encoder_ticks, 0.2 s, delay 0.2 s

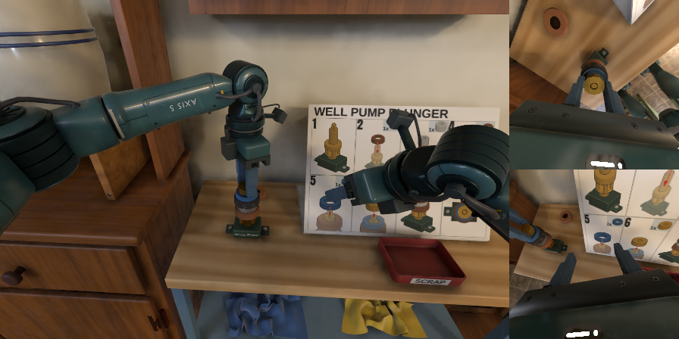R joints 54 44 -39 129 -130 92 40, 483 -152 163, 66 25 -71, 35 -94 0, 70. L joints 97 15 -86 72 -85 97 -3, 527 45 138, 0 0 -100, -87 -48 0, 35. Torso joints 253. Base. Camera 119 5 442, 84 5 -54, 6 -100 0
2664,2545,1607,3512,573,3092,2501,70,3153,2213,1064,2869,1081,3153,2016,35,253,0,0,2048

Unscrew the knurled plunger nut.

2664,2544,1607,3513,573,3092,2501,70,3161,2216,1053,2871,1091,3146,2615,0,253,0,0,2048
